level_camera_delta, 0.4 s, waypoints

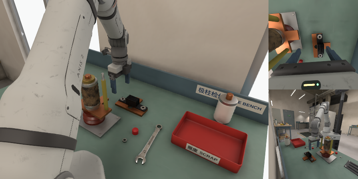R -60 463 713, 0 100 0, 56 0 83, 90. Base. Camera 594, 0 56 83, 100 0 0

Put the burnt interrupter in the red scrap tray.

R435373450500500500500 B500500500
